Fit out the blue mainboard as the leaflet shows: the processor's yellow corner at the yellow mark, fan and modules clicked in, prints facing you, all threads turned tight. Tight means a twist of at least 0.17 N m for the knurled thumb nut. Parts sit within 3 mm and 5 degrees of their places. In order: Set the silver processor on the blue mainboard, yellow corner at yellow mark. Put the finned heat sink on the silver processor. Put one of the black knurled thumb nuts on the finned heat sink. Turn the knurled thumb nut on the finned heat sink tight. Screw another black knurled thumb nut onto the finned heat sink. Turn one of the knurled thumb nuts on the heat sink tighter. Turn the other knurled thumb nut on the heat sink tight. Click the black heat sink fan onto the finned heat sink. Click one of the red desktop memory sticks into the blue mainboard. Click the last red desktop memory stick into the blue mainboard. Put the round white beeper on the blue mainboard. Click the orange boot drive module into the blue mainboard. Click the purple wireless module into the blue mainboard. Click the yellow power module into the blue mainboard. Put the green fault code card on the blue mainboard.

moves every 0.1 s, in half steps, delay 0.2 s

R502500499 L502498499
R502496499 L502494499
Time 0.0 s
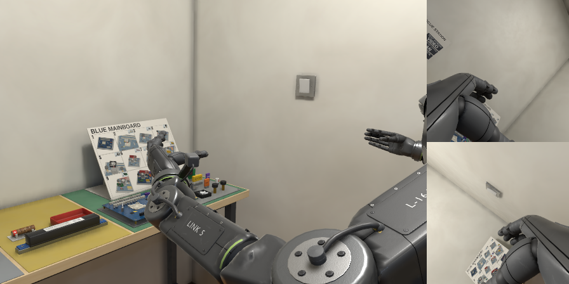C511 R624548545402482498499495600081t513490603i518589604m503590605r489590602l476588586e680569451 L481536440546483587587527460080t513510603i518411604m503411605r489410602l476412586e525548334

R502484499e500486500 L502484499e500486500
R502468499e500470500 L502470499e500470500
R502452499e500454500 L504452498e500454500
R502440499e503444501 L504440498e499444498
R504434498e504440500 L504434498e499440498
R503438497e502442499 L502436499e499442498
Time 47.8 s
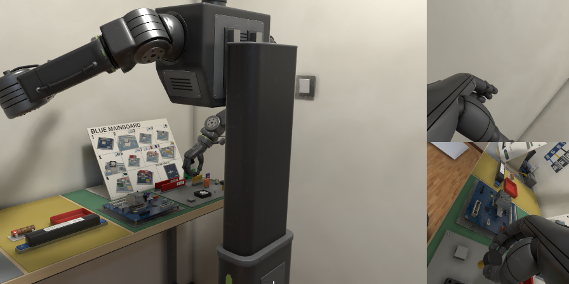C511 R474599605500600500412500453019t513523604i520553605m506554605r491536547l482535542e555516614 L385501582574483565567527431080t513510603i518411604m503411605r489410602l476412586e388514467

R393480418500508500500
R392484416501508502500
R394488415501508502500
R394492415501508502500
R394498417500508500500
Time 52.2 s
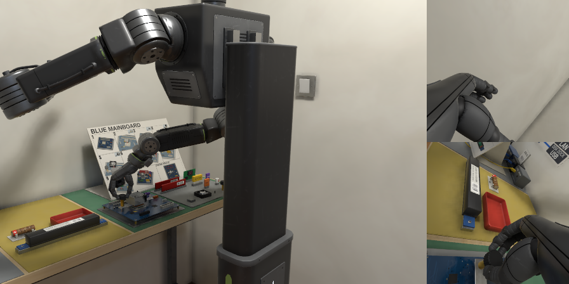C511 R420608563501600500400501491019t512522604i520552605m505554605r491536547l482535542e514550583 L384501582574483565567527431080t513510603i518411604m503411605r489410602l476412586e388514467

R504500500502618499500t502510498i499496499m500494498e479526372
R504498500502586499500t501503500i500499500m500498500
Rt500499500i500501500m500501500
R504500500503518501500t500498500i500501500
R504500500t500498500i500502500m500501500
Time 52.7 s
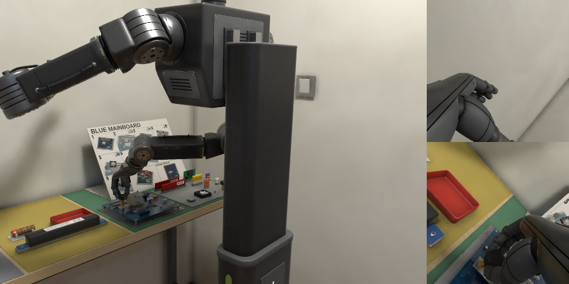C511 R419608563501600499423502564020t512522604i520553605m505555606r491536547l482535542e512556560 L384501582574483565567527431080t513510603i518411604m503411605r489410602l476412586e388514467

Rt500498500i500502500m500501500
hold
hold
R499498498
R485498491
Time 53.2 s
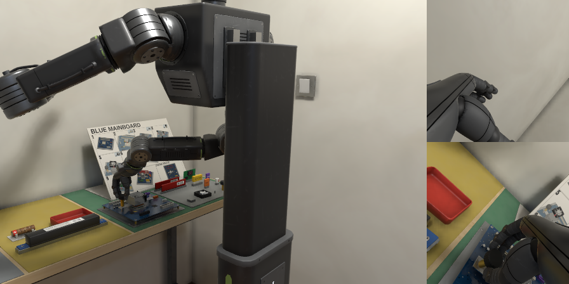C511 R420608563501600500426501567025t511520604i520556605m505557606r491536547l482535542e512556560 L384501582574483565567527431080t513510603i518411604m503411605r489410602l476412586e388514467

R477496482501500502500
R496496476
R527496477t501500500i500502500m500502500r500500503l500499503
R549498498r500499503
R552500523m500500499l501498505
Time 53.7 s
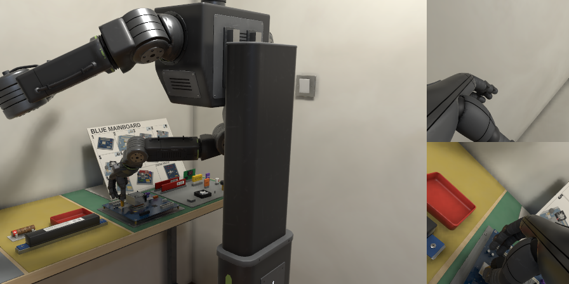C511 R418608560500600500426500567026t511519604i520556605m505559606r491536547l482535543e511556557 L384501582574483565567527431080t513510603i518411604m503411605r489410602l476412586e388514467

R538502547m499493498r500500502
R519504555m499488497r500500502
R492502543i497492499m500492498l500500501
R466500523i497493499m500498500r500500501
R449498494i499499500m500501501r500500502l500500501e445490498
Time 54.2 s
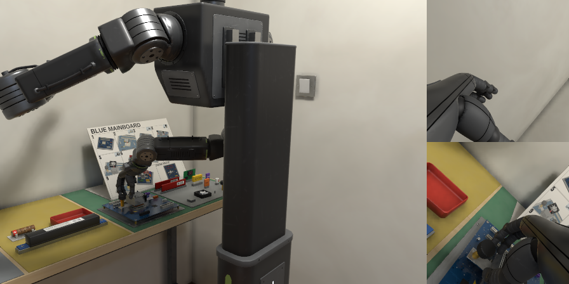C511 R423608567500600500426500567027t512519604i521559605m505557604r491535552l482533548e517557562 L385501582574483565567527431080t513510603i518411604m503411605r489410602l476412586e388514467

R452498469i500501500
R470498452m500502500l500500501
R491496443t510505501r500500501
R518498455t512510501
R540498476t505506500l501500501
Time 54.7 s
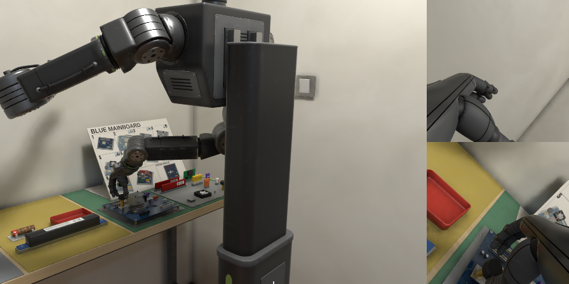C511 R416608562500600500426500567031t510516604i520559605m505559605r491535554l482533549e508556558 L385501582574483565567527431080t513510603i518411604m503411605r489410602l476412586e388514467

R553500507t500501500r500499501
R553500532498500501500
R539502551m499493499
R519504555t499499500m498488498r500500501
R490502543i498492500
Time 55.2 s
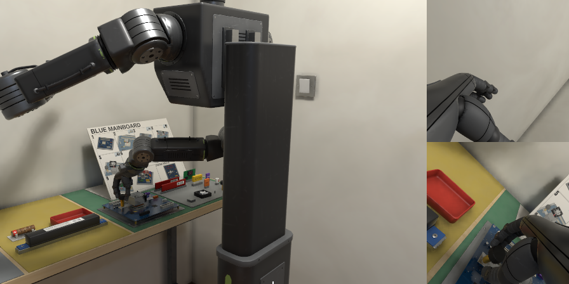C511 R423607563499600500425500566033t513520605i522566606m506564606r491534555l482533550e517557560 L384501582574483565567527431080t513510603i518411604m503411605r489410602l476412586e388514467

R464500522i499494500m500499500
R449498494i500499500e445490498
R452498469
R470496452m500501500
R491496443t509506500
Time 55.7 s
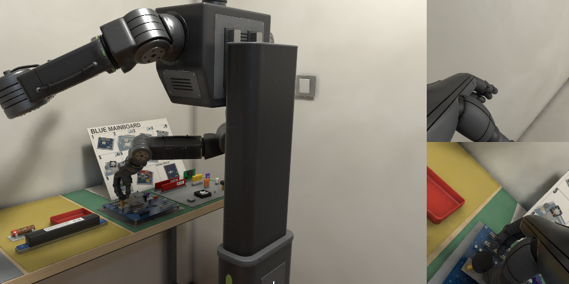C511 R418608567500600500426501567032t504514604i520558605m505558605r491534555l482533550e510556561 L385501582574483565567527431080t513510603i518411604m503411605r489410602l476412586e388514467

R518498455t512511500
R542498475t504505499
R555500507t500501500
R553500532
R537502551
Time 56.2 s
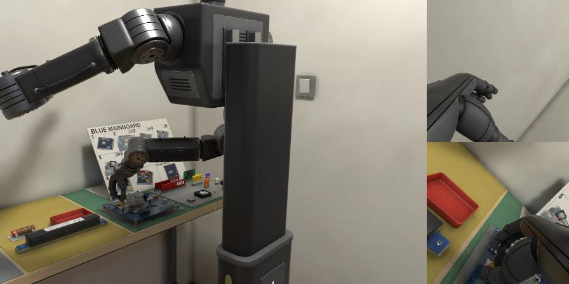C511 R420607559499600499425500567029t514521604i520559605m507566607r491534555l482533550e513557558 L384501582574482565567527431080t513510603i518411604m503411605r489410602l476412586e388514467

R519502555m498488498
R492502543i497492499m499492498
R466500521i498494499m500498500
R449498494i499499500m500501500e445490498
R452498469
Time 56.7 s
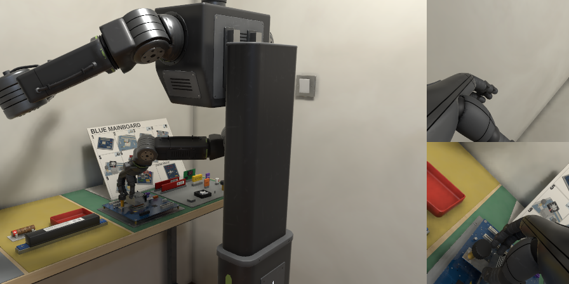C511 R422608568500600499426500567026t513520605i520558605m505557605r491534555l482533550e515557562 L385501582574483565567528431080t513510603i518411604m503411605r489410602l476412586e388514467

R469496453i501501500
R491496443t509506500
R518498455t511510500
R542500475t504505499
R553500507t500501500
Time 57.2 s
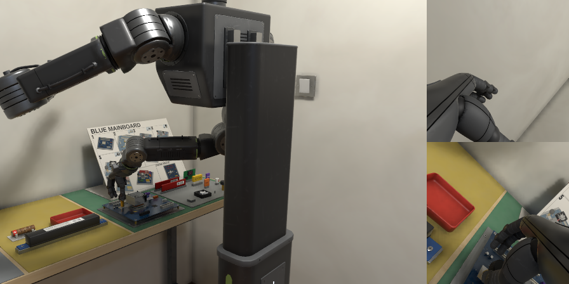C511 R416608560500600499426500567027t513519605i520559605m505559605r491534555l482533550e509556558 L384501582574483565567527431080t513510603i518411604m503411605r489410602l476412586e388514467

R553500532t498499500
R539502551
R519502555i499498500m499488498
R490502543i497492499m500492498
R464500522i498493499m500498500
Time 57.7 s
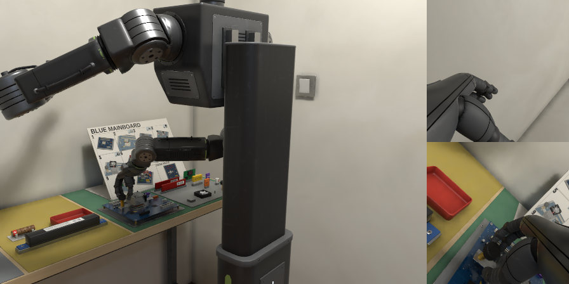C511 R424608565500600499425500567030t513520604i521564606m505560605r491534555l482533550e517557561 L384501582574483565567527431080t513510603i518411604m503411605r489410602l476412586e388514467

R449498494i499498500m500501500e445490498
R452498469i500501500e448490485
R470496452
R491496443t510506500
R518498457t512511500
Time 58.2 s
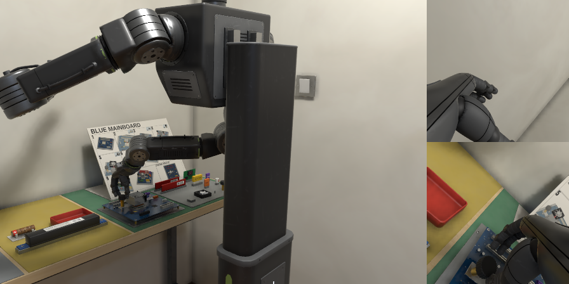C511 R416608564500600499426501567035t504511604i520559605m505559605r491534555l482533550e509556560 L385501582574483565567527431080t513510603i518411604m503411605r489410602l476412586e388514467

R538498473t504505500
R539500490t500501500
Rt498499500
hold
Rm498491498
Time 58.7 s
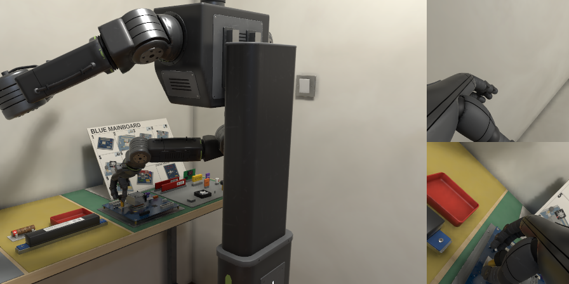C511 R420608558499600499425500567030t514520604i520559605m507566606r491534555l482533550e513557558 L384501582574483565567527431080t513510603i518411604m503411605r489410602l476412586e388514467

Rm498490498
Rm498488498
R518502512m497487497
R532502530m497485497
R537502545m497484496
R528502555m497481495
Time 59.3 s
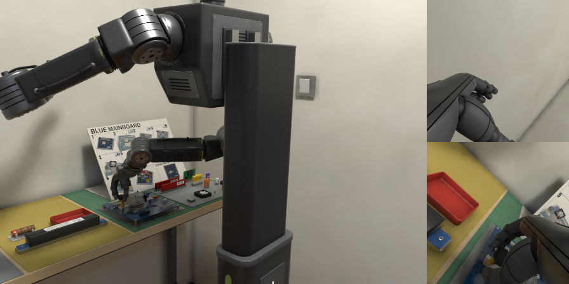C511 R421608560499600500425500566032t513520604i520560605m507568607r491534555l482533550e515557559 L384501582574483565567527431080t513510603i518411604m503411605r489410602l476412586e388514467

R505502548i499493500m499483495
R477500532i499492500m500498500
R455500506i500497500m501507502
R447498479i499500500m501509503
R459498461i500501500m501507502e454492480
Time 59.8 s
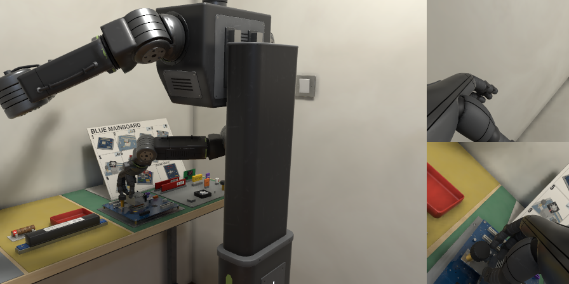C511 R421608568500600499426500567023t513520604i520558605m504552603r491534555l482533550e514556562 L385501582574483565567528431080t513510603i518411604m503411605r489410602l476412586e388514467

R481498445t506504500
R504498448t511509500
R531498465t508509500
R549498492t502502500
R557500521t499500500
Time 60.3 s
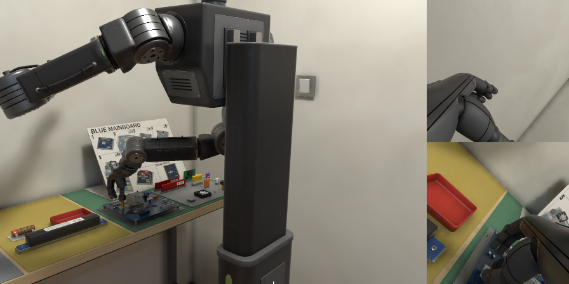C511 R417608559500600500426500567026t514520604i520559605m505559605r491534555l482533550e510556558 L384501582574483565567527431080t513510603i518411604m503411605r489410602l476412586e388514467

R547502543
R530502555t498499500m498489498
R504502550i498494499m499489497
R478500534i498491499m500497499
R455498506i499497499m500501500
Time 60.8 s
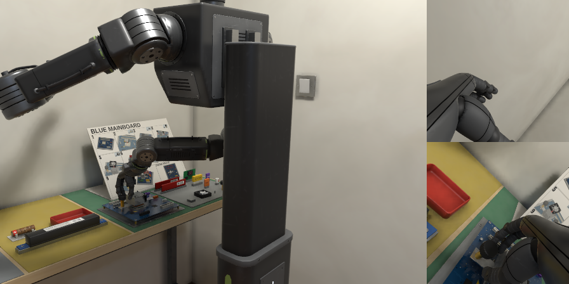C511 R424608566500600499426500567027t513520604i520561606m505558605r491534555l482533550e517557562 L384501582574483565567527431080t513510603i518411604m503411605r489410602l476412586e388514467

R447498479i500499500
R461498460i500501500e454492480
R481498445t506504500e474498476
R504498448t512509500
R531498465t509509499
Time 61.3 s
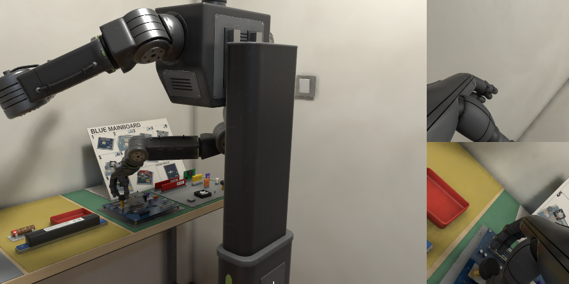C511 R416608563500600499426501567033t508513605i520559605m505559605r491534555l482533550e509556560 L385501582574483565567527431080t513510603i518411604m503411605r489410602l476412586e388514467

R549498492t502502500
R557500521t499499500
R547502543
R528502555m498489498
R504502550m499488498
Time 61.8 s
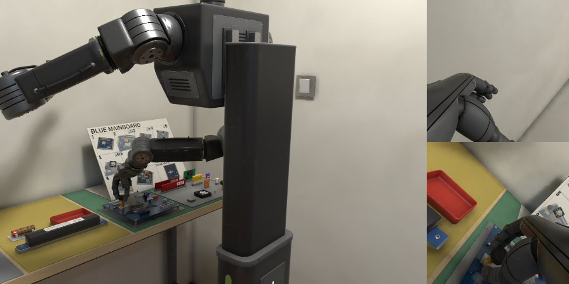C511 R422608561499600499425500566034t514520604i522565606m506568607r491534555l482533550e516557560 L384501582574483565568527431080t513510603i518411604m503411605r489410602l476412586e388514467

R478500534i498491499m500496499
R456498508i499497499m500501500
R449498478i500499500
R461498460i500501501
R481498445
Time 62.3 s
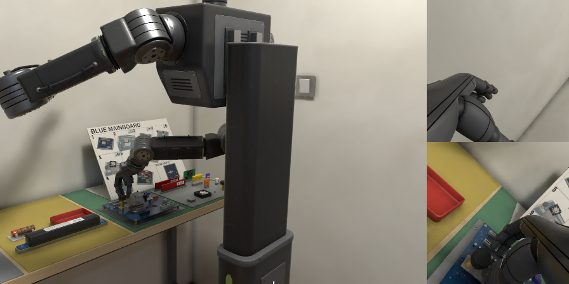C511 R418608567500600499426500567030t508515604i519558605m505558605r491534555l482533550e511556562 L385501582574483565567527431080t513510603i518411604m503411605r489410602l476412586e388514467

R504498448t510509500i500501500e498502479
R531500465t507509500
R549500492t501503500
R556500519t499500500
R547500543
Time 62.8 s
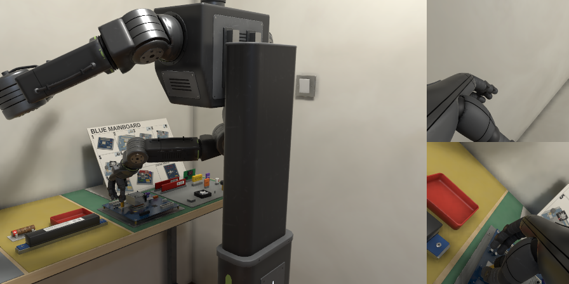C511 R419608558499600500426500567028t515521604i520559605m505563606r491534555l482533550e512557558 L384501582574482565567527431080t513510603i518411604m503411605r489410602l476412586e388514467

R528502555m499489498
R504502550i498493499m499488498
R476500534i498491499m500496499
R456498508i500497500m500500501
R449498478
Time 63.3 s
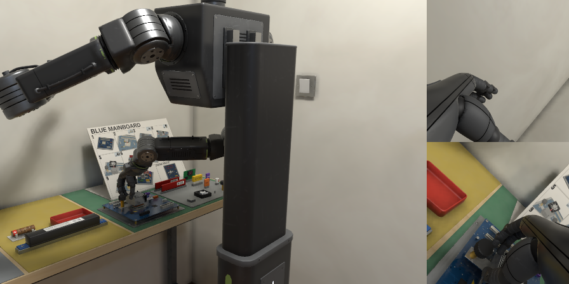C511 R423608568500600499426500567026t513520604i520559605m505557605r491534555l482533550e516557563 L385501582574483565567528431080t513510603i518411604m503411605r489410602l476412586e388514467

R461498460i500501500m500502500
R481498445i500501500m500501500
R504498448t511509501e498502479
R531498465t508509500
R549498492t502503500
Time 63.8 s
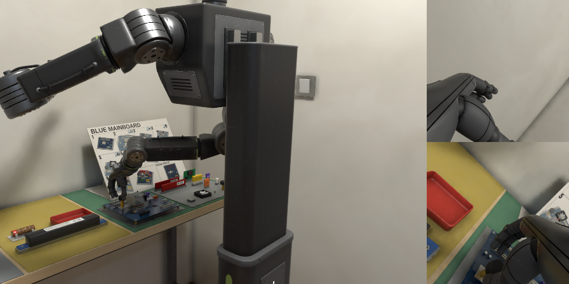C511 R416608561500600499426500567029t512518604i520559605m505559605r491534555l482533550e509556558 L384501582574483565567527431080t513510603i518411604m503411605r489410602l476412586e388514467

R556500519t499500500
R547502543
R528502555t499499500m498489498
R504502550m499488497
R476500534i498491499m500496499
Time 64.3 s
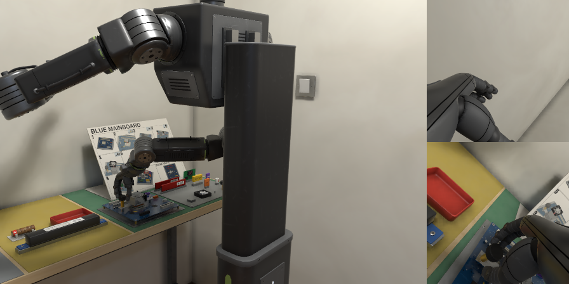C511 R423608564499600499425500567031t513520605i521566606m505561606r491534555l482533550e517557562 L384501582574483565567527431080t513510603i518411604m503411605r489410602l476412586e388514467

R456498508i499497500m500501500
R449498478
R461498460i500501500
R481498445
R501498458t512508500e497500484
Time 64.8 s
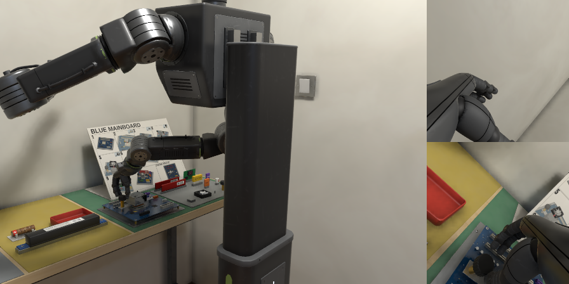C511 R417609566500600499426501567034t503513604i519558605m505559605r491534555l482533550e510556561 L385501582574483565567527431080t513510603i518411604m503411605r489410602l476412586e388514467

R524500494t509509499e520504506
R532500519t502503500
R527500521t499500500
hold
Rt498499500
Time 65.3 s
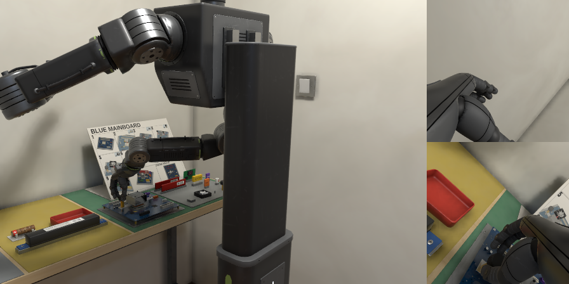C511 R419609563500600499426500567026t515521604i520559605m505559605r491534555l482533550e512556561 L384501582574483565567527431080t513510603i518411604m503411605r489410602l476412586e388514467

hold
hold
R504480500t500497500i500503500m500503500
R511464506500496500500
R532456523500492500500
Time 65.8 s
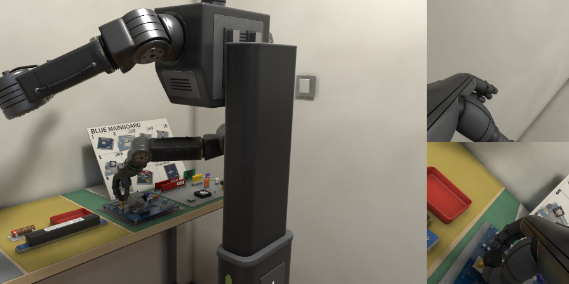C511 R420608563500600499426500567028t513520604i520559605m505559605r491534555l482533550e513556561 L384501582574483565567527431080t513510603i518411604m503411605r489410602l476412586e388514467

R556458543500486500500
R582466563500484500500
R598474575500482500500e601486576
R606482583500484500500e609474581
R608488584500484500500e612462582
